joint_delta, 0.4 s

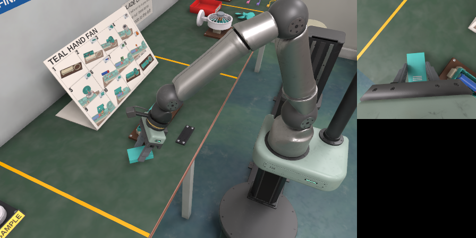R joints 51 17 0 112 3 24 -5, 396 -425 65, 31 -34 -89, -74 -67 0, 46. Torso joints 466. Base. Camera 880 -61 775, -65 -31 -69, -43 90 0

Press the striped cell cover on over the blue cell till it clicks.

R359493355502395521774496 B500500500
